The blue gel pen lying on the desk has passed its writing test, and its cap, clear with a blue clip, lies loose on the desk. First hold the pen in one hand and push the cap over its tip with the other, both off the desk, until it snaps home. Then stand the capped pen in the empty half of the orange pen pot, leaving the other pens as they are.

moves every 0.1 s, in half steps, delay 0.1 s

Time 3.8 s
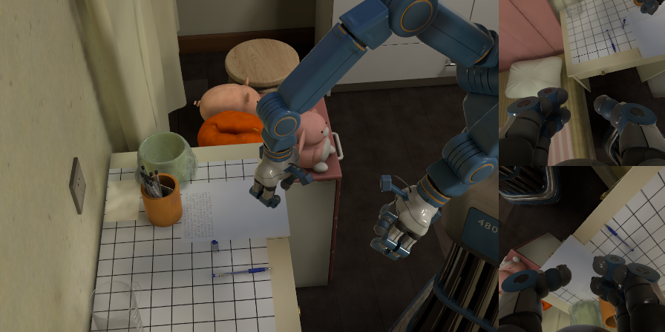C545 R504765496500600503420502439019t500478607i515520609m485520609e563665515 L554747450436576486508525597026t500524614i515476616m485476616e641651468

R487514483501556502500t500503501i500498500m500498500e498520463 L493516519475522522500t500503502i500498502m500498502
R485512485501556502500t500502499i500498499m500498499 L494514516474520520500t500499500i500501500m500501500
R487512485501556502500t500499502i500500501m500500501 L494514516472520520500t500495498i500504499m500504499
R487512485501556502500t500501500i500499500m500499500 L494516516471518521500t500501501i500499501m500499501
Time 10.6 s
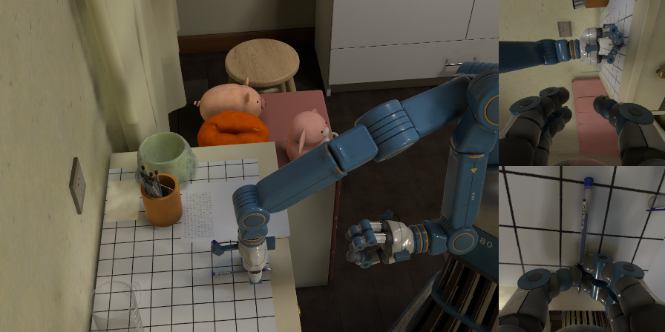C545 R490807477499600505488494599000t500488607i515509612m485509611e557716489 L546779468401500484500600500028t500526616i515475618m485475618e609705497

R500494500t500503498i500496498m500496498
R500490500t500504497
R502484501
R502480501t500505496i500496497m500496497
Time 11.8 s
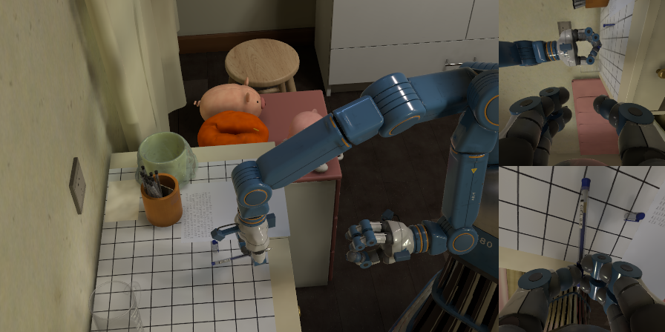C545 R491789477498600505464495593000t500488608i515509612m485509612e559702494 L546779468401500484500600500028t500526616i515475618m485475618e609705497

R503486497501464502500e502482508
R503486497501464502500
R502488499500464500500
R502486499500464500500
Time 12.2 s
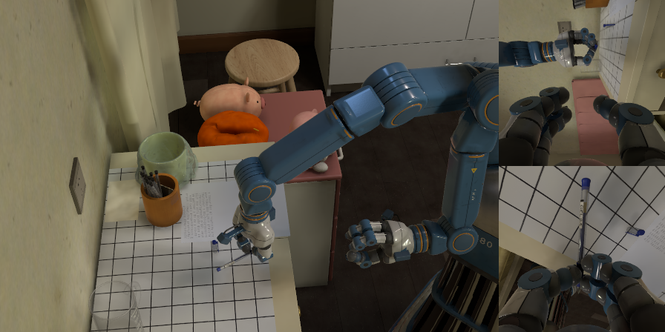C545 R491786476496600504439494579000t500488608i515509612m485509612e560698496 L546779468401500484500600500028t500526616i515475618m485475618e609705497

R502486499500464500500
R504486499500464500500 L494498500
R504486499500464500500 L483498499
R503488497500464500500 L469498494
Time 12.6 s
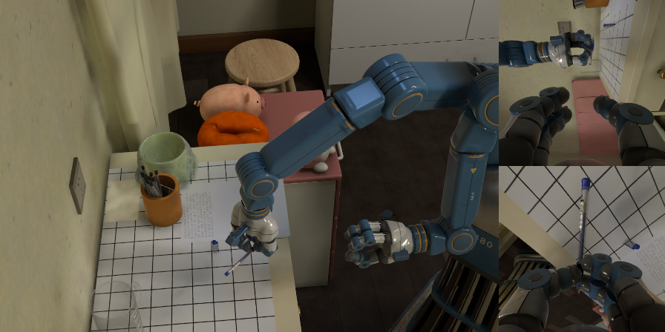C545 R492783476495600503419494559000t500488608i515509612m485509612e560695498 L544779468401500484500600500028t500526616i515475618m485475618e609705497

R502488499500464500500 L454500492
R502486499500464500500 L446500492
R502486499501464502500 L446500492
R502486499501466502500 L446500492
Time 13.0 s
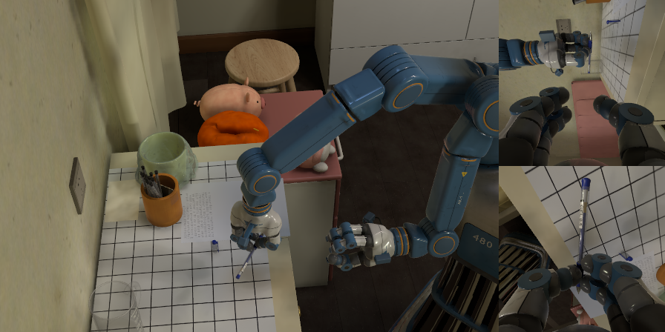C545 R492781476494600502406493534000t500488608i515509612m485509612e560692500 L533779466401500484500600500028t500526616i515475618m485475618e608707494

R504488499500466500500 L446498492
R502488499500464500500 L446498492
R504486499500464500500 L446500492
R504486499500466500500 L450500491
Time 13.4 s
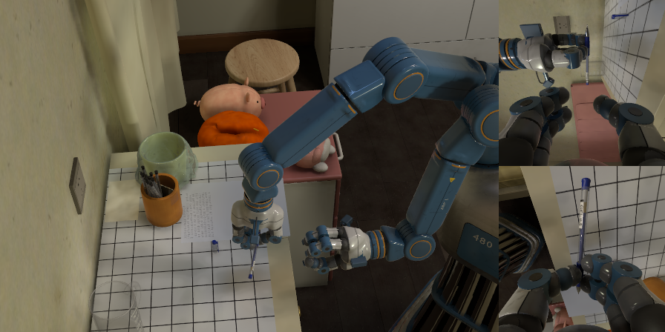C545 R493778476493600500400493507000t500488608i515509612m485509612e560689503 L520779464401500484500600500028t500526616i515475618m485475618e607711491

R502488499500468500500 L454498492
R502490499500474500500 L461498494
R502492499500482500500 L470500498e496518501
R500494500500488500500 L483498499
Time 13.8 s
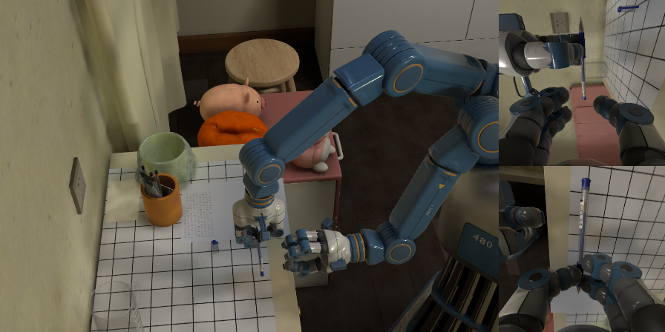C545 R493776475493600499401493487000t500488608i515509612m485509612e560687505 L511779462401500484500600500028t500526616i515475618m485475618e606716490

hold
hold
hold
L491500498
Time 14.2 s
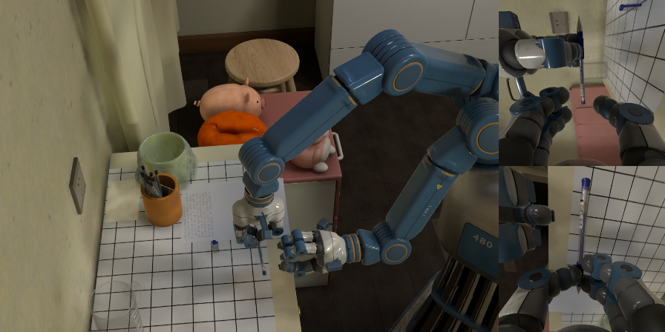C545 R493776475493600498401493484000t500488608i515509612m485509612e560687506 L510779462401500484500600500028t500526616i515475618m485475618e605716490

L481500497
L473500493498502501500
L466498491
Rt500504497i500495496m500495497 L467500493
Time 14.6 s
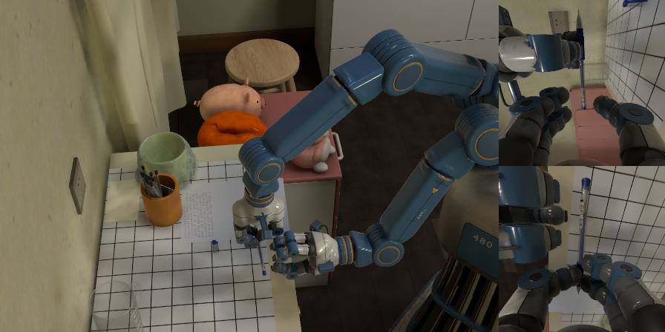C545 R493776475493600498401493485000t500488608i515509612m485509612e560688506 L504779461401500485500600499028t500526616i515475618m485475618e605720487

L472498496
L481498497
L487500497
L492500500
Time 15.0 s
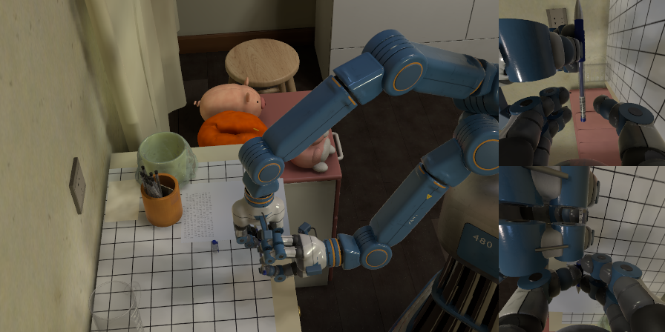C545 R493776475493600498401493485000t500488608i515508612m485508612e560688506 L499779460401500485500600499028t500526616i515475618m485475618e604724485

L498498501
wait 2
Lt500497500i500503500m500503500
Lt500495500i500505500m500505500
Lt500495500i500506500m500506500
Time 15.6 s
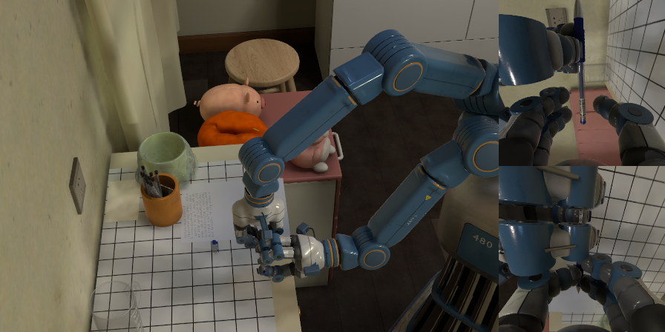C545 R493776475493600498401493485000t500488608i515508612m485508612e560688506 L499779460401500485500600499025t500524616i515477618m485477618e604724485

Lt500495500i500506500m500506500
Lt500495500i500506500m500506500
Lt500495500i500506500m500506500
Lt500495500i500507500m500507500
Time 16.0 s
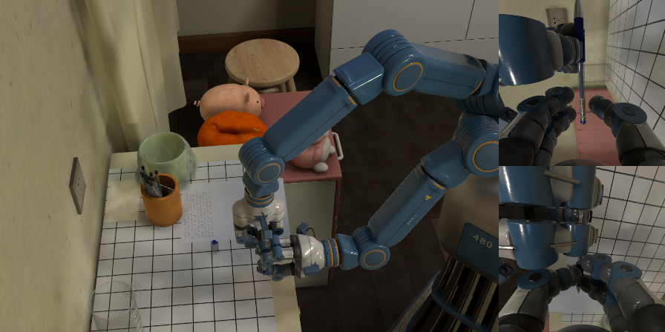C545 R493776475493600498401493485000t500488608i515508612m485508612e560688506 L499779460401500485500600499013t500519616i515483618m485483618e604724485

Lt500494500i500508502m500508502
Lt500494499i500508501m500508501
Lt500494500i500507500m500508500
Lt500498499m500503498
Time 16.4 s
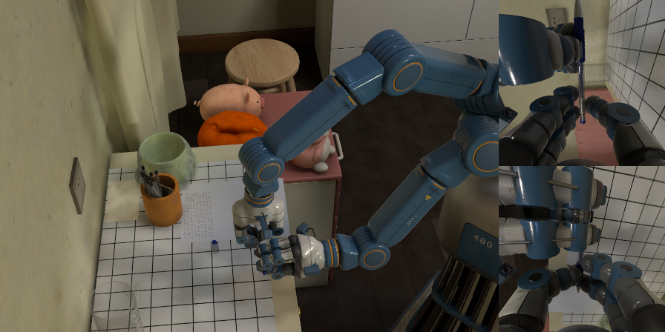C545 R493776475493600498401493485000t500488608i515509612m485508612e560688506 L499779460401500485500600499005t500515617i515488621m485488621e604724485

Lt500492495i500508496m500508496
Lt500485489i500513491m500514491
Lt500480485i500517489m500516489
hold
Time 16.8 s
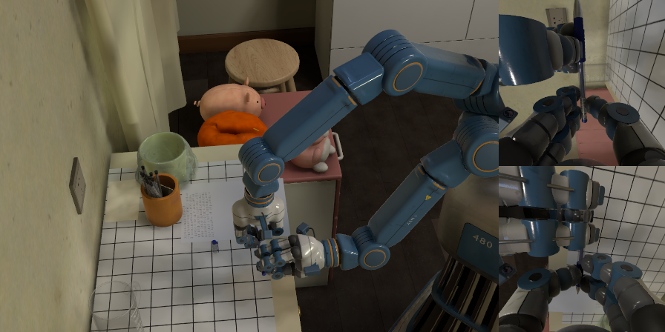C545 R493776475493600499401493485000t500488608i515509612m485508612e560688506 L499779460401500485500600499002t500514616i515490620m485490621e604724485

Li500517491m500517490
Lt500483487
Lt500483488i500518490
hold
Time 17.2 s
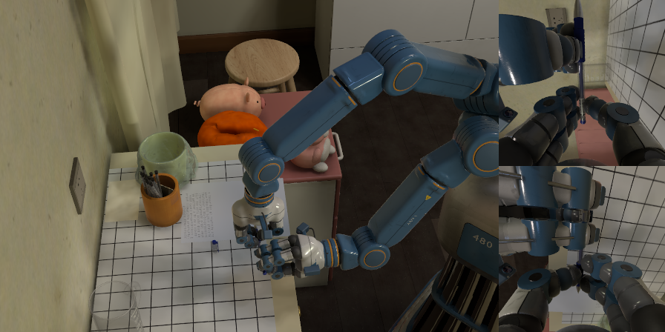C545 R493776475493600498401493485000t500488608i515509612m485508612e560688506 L499779460401500485500600499002t500513615i515489621m485489621e604724485

Rt500503498i499496498m500496497
Rt500501500i500499499m500499499 Lm500519488
Rt500499500i500501499m500501500
Rt500498500i500504499
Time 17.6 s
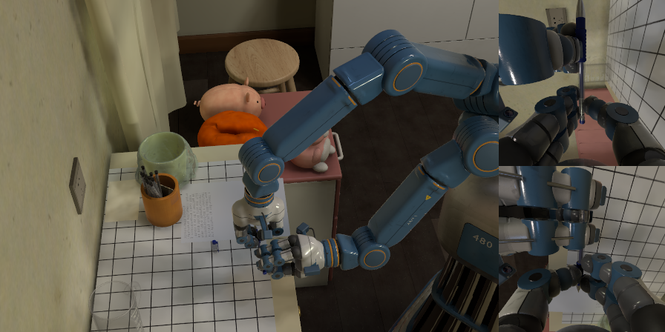C545 R493776475493600499401493485000t500488608i515509612m485509612e560688506 L499779460401500485500600499001t500512615i515489621m485488621e604724485

Rt500497500i500504498m500503499
Rt500496500i500505498m500505498
Rt500494500i500507499m500508498
Rt500491500i500510500m500513501
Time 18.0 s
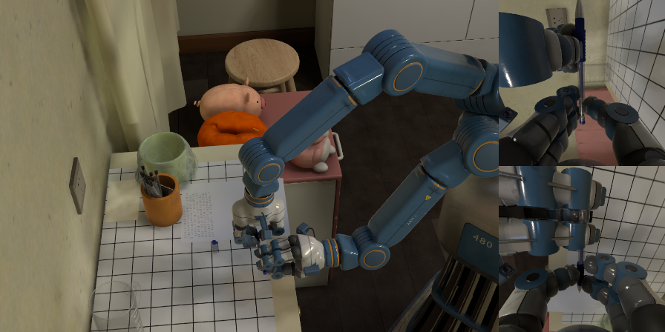C545 R493776475493600498401493485004t500485608i515512609m485511610e560688506 L499779460401500485500600499001t500512615i515489621m485488621e604724485

Ri500508500m500510500
Rt500495500m500506499
Rm500503499
hold
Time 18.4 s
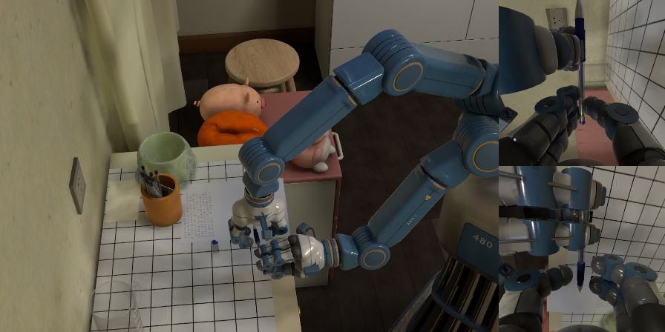C545 R493776475493600498401493485021t500477608i515521609m485521610e560688506 L499779460401500485500600499001t500512615i515489621m485488621e604724485

Ri500501500m500501500 Lt500485489i500519488m499520488
hold
hold
hold
R502496501
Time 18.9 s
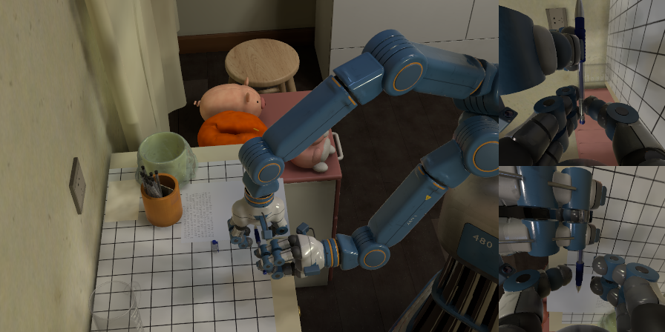C545 R493776475493600498401493485022t500477608i515521609m485522610e560688506 L499779460401500485500600499001t500512615i515489621m485488621e604724485

R502482501
R500466506
R496458528
R491460555
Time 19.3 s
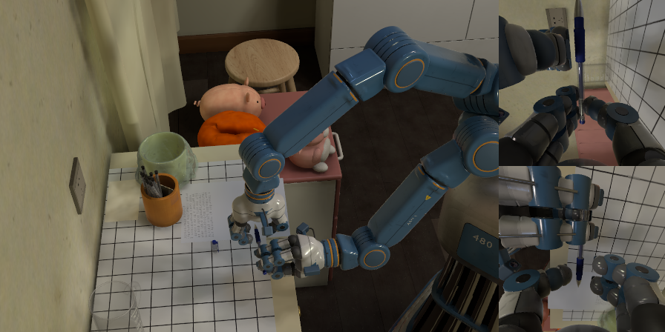C545 R493771477493600498401493484022t500477608i515521609m485522610e561684508 L499779460401500485500600499001t500512615i515489621m485488621e604724485

R489472580 Lt500486490i499519488
R486484591501500502500
R486496575494508508500
R485506550488514516500
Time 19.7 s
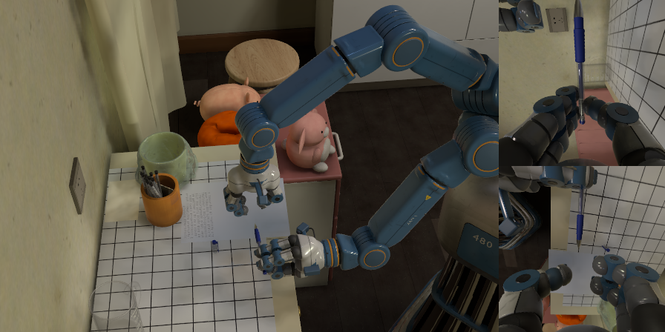C545 R490766494492600498401491486022t500477608i515521609m485522610e562678518 L499779460401500485500600499001t500512615i515489621m485488621e604724485

R488514524485518521500
R491520505484520523500 L500500500502502499500
R491520496484520523500 L500500500508502498500
R490520494484522523500 L502500501514504498500
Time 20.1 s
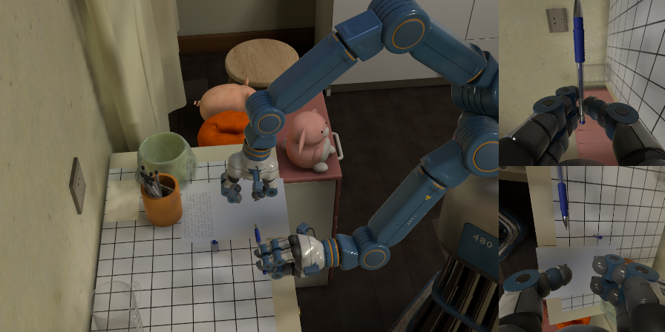C545 R487769498475596488403475501022t500477608i515521609m485522610e564674523 L499779460401500486500600501001t500512615i515489621m485488621e604723485

R493520496482522524500 L504500501524506497500
R493520496482520524500 L506500500532506497500
R491520496482520524500 L505500503535508498500
R491522496482520524500 L504502501535508498500t500487491i500520488m500521487
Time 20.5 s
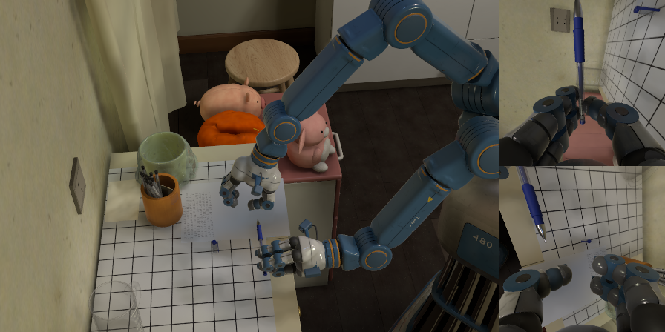C545 R486773497458589482410461519022t500477608i515521609m485522610e564674524 L500779460401504490502598517001t500512615i515489621m485488621e605721481

R491522498484520523500 L504502501534508497500
R491520498484520523500 L504500501534508497500
R491520496482522524500 L506500500534508497500
R491522496482522524500 L506500500534510497500
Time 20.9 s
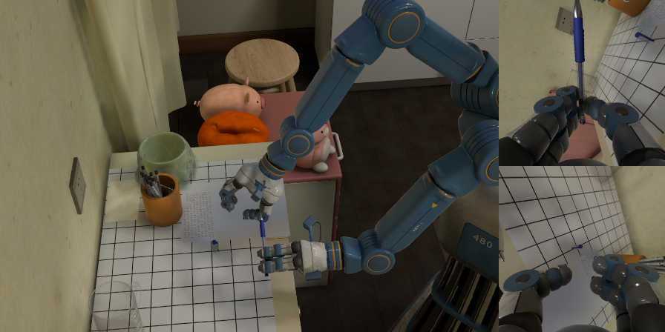C545 R483779496438575479424449541022t500477608i515521609m485522610e560677527 L501780460400508498506589546001t500512615i515489621m485489621e606718472

R491522496484520523500 L504502501534510497500e504498472
R491524496484518523500 L504502501535508498500
R493540498486516518500 L504500501535508498500
R497558497491510513500 L506500500534508497500
